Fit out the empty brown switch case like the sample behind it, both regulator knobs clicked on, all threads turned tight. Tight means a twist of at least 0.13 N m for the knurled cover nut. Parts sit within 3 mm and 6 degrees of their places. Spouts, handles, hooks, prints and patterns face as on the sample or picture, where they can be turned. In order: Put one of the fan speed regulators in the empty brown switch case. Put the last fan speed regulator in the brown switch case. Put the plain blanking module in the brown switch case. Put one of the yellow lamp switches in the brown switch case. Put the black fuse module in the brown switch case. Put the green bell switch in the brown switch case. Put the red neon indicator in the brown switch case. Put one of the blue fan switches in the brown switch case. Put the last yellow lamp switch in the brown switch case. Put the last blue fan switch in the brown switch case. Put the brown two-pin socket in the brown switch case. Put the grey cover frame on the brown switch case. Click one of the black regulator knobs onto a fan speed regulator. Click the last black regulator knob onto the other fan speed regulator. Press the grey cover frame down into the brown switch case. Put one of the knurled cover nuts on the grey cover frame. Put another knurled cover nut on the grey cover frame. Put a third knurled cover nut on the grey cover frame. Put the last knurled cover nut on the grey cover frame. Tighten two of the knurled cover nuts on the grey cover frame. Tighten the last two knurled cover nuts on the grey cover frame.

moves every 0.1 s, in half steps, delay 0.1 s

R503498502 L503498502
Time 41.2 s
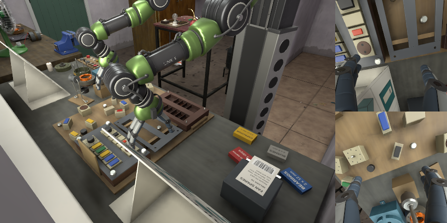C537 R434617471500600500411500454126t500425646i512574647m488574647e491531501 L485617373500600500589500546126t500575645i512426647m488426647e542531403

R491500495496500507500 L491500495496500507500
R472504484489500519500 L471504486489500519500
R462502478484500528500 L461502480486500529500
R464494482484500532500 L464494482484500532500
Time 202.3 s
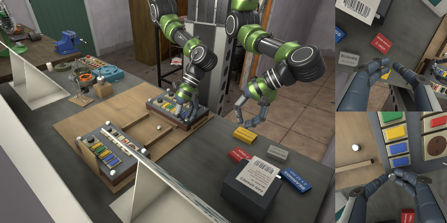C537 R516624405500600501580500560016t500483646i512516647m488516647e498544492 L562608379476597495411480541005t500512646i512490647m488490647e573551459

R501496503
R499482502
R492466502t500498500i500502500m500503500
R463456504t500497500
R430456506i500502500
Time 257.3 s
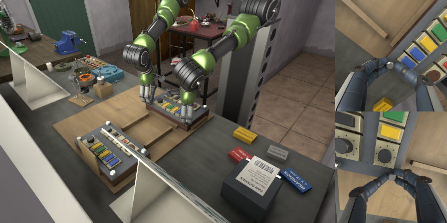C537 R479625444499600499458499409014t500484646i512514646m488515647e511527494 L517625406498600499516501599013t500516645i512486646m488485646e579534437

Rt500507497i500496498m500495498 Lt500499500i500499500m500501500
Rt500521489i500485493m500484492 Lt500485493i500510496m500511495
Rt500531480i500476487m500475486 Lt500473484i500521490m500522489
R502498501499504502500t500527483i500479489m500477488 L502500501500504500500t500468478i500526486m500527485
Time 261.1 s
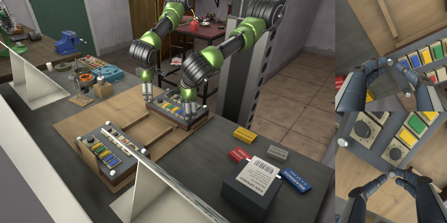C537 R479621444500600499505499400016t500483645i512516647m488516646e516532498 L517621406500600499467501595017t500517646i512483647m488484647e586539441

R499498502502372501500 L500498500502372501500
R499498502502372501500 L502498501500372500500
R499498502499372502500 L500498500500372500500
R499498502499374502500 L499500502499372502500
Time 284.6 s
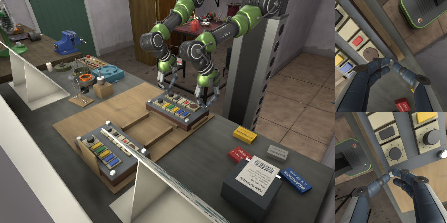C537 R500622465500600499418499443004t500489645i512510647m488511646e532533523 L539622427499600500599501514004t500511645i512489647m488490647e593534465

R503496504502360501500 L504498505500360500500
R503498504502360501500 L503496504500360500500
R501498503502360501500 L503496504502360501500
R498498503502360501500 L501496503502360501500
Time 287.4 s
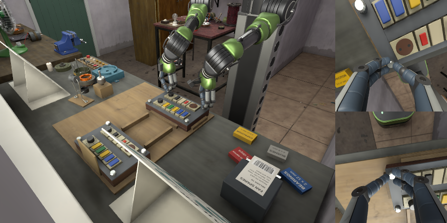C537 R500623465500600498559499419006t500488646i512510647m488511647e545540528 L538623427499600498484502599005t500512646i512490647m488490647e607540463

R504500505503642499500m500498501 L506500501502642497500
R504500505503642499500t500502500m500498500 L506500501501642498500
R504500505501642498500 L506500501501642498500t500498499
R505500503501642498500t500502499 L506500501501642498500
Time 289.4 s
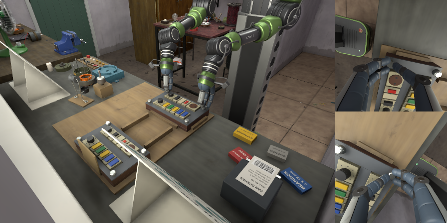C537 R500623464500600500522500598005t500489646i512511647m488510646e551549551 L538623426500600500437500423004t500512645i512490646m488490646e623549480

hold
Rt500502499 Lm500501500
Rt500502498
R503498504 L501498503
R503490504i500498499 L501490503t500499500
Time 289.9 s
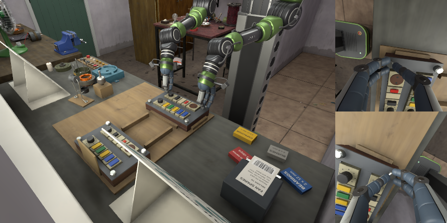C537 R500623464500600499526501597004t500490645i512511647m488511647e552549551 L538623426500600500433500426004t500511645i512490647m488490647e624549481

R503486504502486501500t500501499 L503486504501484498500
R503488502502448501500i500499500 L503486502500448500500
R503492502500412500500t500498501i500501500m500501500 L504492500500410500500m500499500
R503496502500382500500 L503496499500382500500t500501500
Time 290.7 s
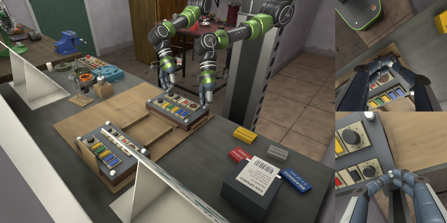C537 R500622465499600500438499578005t500489645i512510646m488511646e544546545 L539622426499600501520501402004t500511645i512490647m488490646e614546478

R503496502500360500500 L505496503498360499500
R503496504501360498500 L505496503501360498500
R504496505501360498500 L505498503501360498500
R503496504503360499500 L503498502503360499500
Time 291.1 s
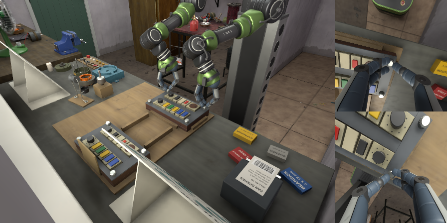C537 R500622465499600499400499506005t500489645i512511646m488511646e535539533 L539622427499600499586501449004t500511645i512490647m488489646e601540472

R503498504503360499500 L503496504501360498500
R503496504502360501500 L503496504501360498500
R503496504502360501500 L504496505503360499500
R503496504502360501500 L504496505502360501500
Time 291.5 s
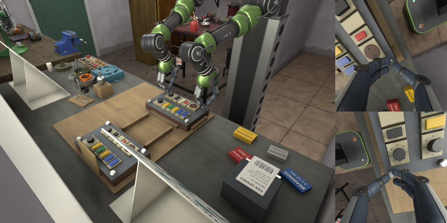C537 R500622465499600499428499430005t500489645i512511646m488511646e531532521 L539622427500600499595500530004t500511645i512490647m488489646e592532463

R503498504502360501500 L503496504502360501500
R501496503502360501500 L503498504500360500500
R500498504502360501500 L501498503502360501500
R498498503502360501500 L500498504502360501500
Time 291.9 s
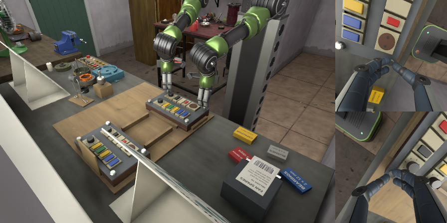C537 R500622465500600499504499400005t500489645i512511646m488511646e537533519 L539622427500600499542501591004t500511645i512490647m488489646e596534459

R498498503502360501500 L500496504502360501500
R499498502501360503500 L500498504502360501500
R499498502501360503500 L499498502502360501500
R499498502501362503500 L499498502502360501500
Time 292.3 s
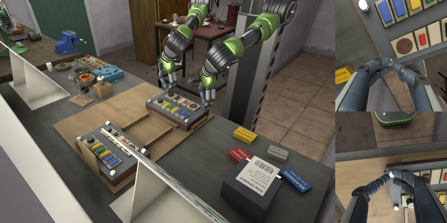C537 R499622465501600499577499436005t500489645i512511646m488511646e546540528 L538622427501600499461501592004t500511645i512490647m488489646e608541463

R500498500499360502500 L500498500501360503500
R502498501499360502500 L499498502499360502500
R502498501499362502500 L500498500499362502500
R500498500499370502500 L500498500499370502500
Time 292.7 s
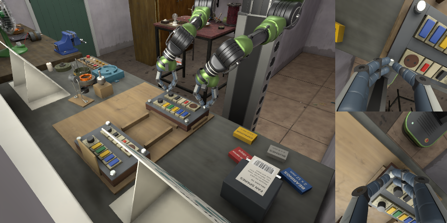C537 R499622465501600501599499514005t500489645i512511646m488511646e552547542 L538622427501600500405501532004t500511645i512490647m488489646e620547473

R501498498497380501500 L500500500497380501500
R499504497497406501500 L498504499497406501500
R498512499497444501500 L497510501499444502500
R499514502497496501500 L499514502499496502500
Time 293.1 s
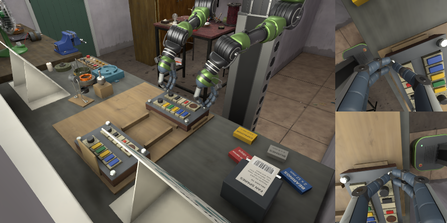C537 R499622464500600500570500572005t500489645i512511646m488511646e554549550 L538622427501600500406501467004t500511645i512490647m488489646e625549479

R503510504500548500500 L501512503500548500500
R503504504500588500500 L503504504500588500500
R500502504500614500500m500499500 L503502504500614500500
R498502503499630502500 L503502504501630503500i500500499
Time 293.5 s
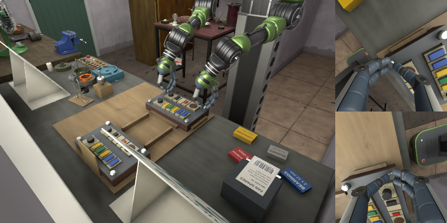C537 R500623464501600500587499550006t500488645i512511646m488511646e553549549 L538623427501600500400501494005t500512645i512490647m488489646e624549478

R500502504501638503500t500503499i500498499m500498499 L502502505501638503500
R500500504502640501500t500505498i500496499m500496499 L503500506502642501500
R500500504502642501500 L503500506502642501500t500499500
R502500505502642501500 L504500505503642499500t500497499i500502499m500502499
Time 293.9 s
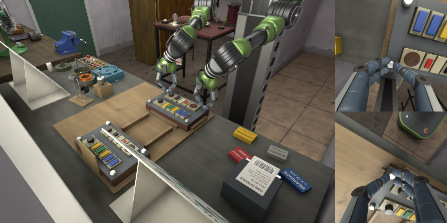C537 R499624465500600499596499472004t500489645i512510646m488510646e551545539 L538624427500600498426501568005t500512645i512490646m488489646e617546470

R502500505503642499500 L504500505503642499500t500495498i500504499m500504499
R502500505503640499500 L506500506503642499500
R502500505503640499500 L507500504502642497500
R504500505503642499500 L507500504502642497500
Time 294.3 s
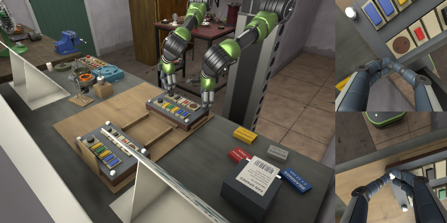C537 R500624465500600499544499410004t500489645i512510646m488510646e543538525 L538624427499600498501502600003t500511645i512492646m488491646e605539461

R504500505501642498500 L506500501502642497500
R503500504501642498500 L506500501502642497500
R503500502501642498500m500498499 L507500499501642498500
R503500502501642498500 L507500499499642497500
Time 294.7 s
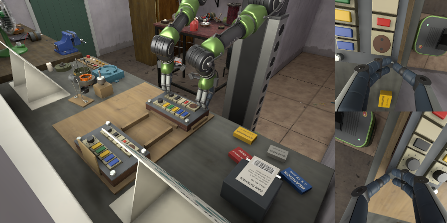C537 R500624465499600499463499407003t500489645i512510646m488509646e534530517 L539624427499600500575501566003t500511645i512492646m488491646e593531458

R503500502499642497500 L505500498499642497500
R503500502499640497500 L505500498499640497500
R502500501497640496500 L504500500499640497500t500497499i500504498
R503500499497642496500 L503502499498642499500
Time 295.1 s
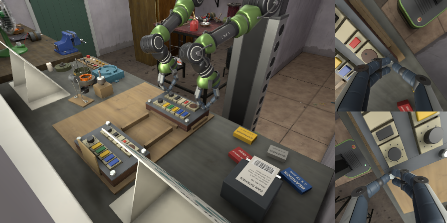C537 R500624465498600500406498465003t500489645i512509646m488509646e531532522 L539624427499600501599501489002t500510644i512491646m488492646e592533464

R503500499497642498500 L503502499497642498500i500505498
R503500499498642499500 L503502499497642498500
R500500500498642499500 L503500499498642499500
R500500500498642499500 L503502499498642499500
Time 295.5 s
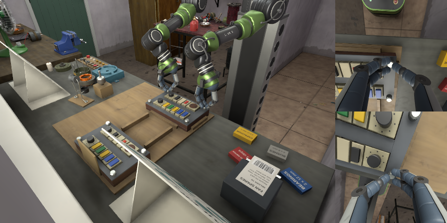C537 R500624464499600501411498546003t500489645i512509646m488509646e536541535 L539624427500600501559501419002t500510644i512490646m488492646e602541473

R500500500497642498500 L502502501497642501500
R500500500496640500500 L502500501497640501500
R500500500497634501500 L502500501497634501500
R499502502497624501500 L502502501499626502500
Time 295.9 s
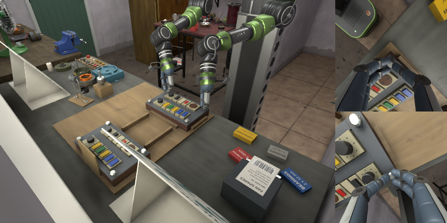C537 R500624464500600501474499597003t500489645i512509646m488508646e546547546 L538624427501600501480501402002t500510644i512491646m488492646e616547479

R498502499497596501500 L500500500498596503500
R500502500496556503500 L501500498498556503500
hold
Rm500496498
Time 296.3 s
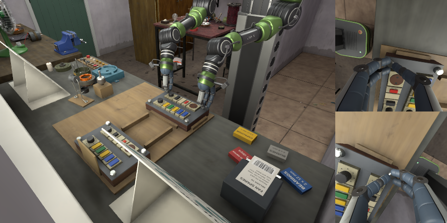C537 R500623464500600500525500597002t500490644i512508646m488510646e552549551 L538624427500600500434500425002t500510644i512491646m488492646e623549480

hold
R502502501 Li500506498
R502500501 Lt500496499i500507497m500502499
R502492501 L503492499m500503499
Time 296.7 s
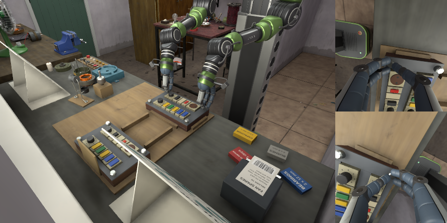C537 R500623464499600499526501596002t500490644i512508646m488510646e552549551 L538623427500600500433500426002t500510644i512490646m488492646e624549481

R502486501500492500500 L503484499500492500500t500495498i500508496m500504498
R502486501500458500500t500503499m500497499 L503484499500458500500t500495498i500505498
R502488501500420500500t500503499i500498499m500497499 L503488499500420500500t500498499i500502499m500503498
R503494502500390500500t500503499m500496499 L504492500500390500500t500499500i500502500m500502499
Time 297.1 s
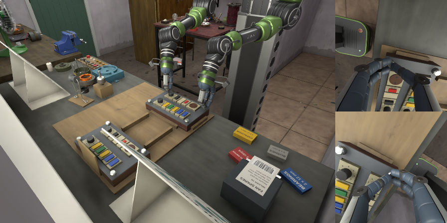C537 R500622464500600500514500599000t500492644i512508646m488509646e552549552 L538622426500600501443500418000t500508643i512492646m488491646e624549481

R504496500500374500500m500497499 L504494500498376499500t500500501i500501500
R504498500498368499500t500495502i500504501m500503501 L502498501498368499500t500505503i500496502m500497502
R503496499498366499500m500504502 L502498501498366499500t500504502i500496501
R502498501498366499500 L503498499498364499500m500497501
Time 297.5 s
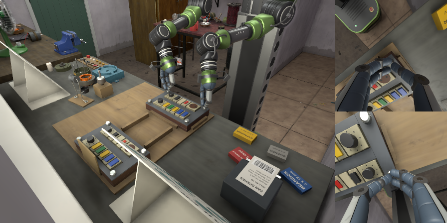C537 R500622465499600500444499583000t500492644i512508645m488507645e545547546 L539622427499600500513501401000t500509645i512492646m488492646e616547479

R502496501500366500500 L504498500501366498500
R503498504501364498500 L503498502501366498500t500501500
R504496505503364499500 L504498505501366498500
R504496505503366499500 L504496505501364498500
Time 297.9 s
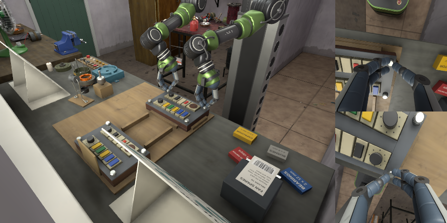C537 R500622465499600499401499517004t500489645i512510646m488510647e536540534 L539622427499600500580501440004t500511645i512490646m488490646e602541473

R504496505502366501500 L505496503501364498500
R503496504502366501500 L505496503501366498500
R503498504503368499500 L503498502501370498500
R503504504503402499500 L503504502501402498500
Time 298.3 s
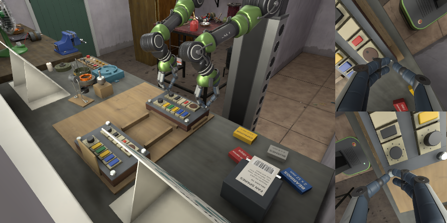C537 R500622465499600499419499441004t500489645i512510646m488510647e532533523 L539622427500600500599501517004t500512645i512490646m488490646e593533464

R503510502 L503512502
R503512502500516500500 L503512502500516500500
R503508502500574500500 L503508502499574502500
R502502501498614499500 L502502501499614502500
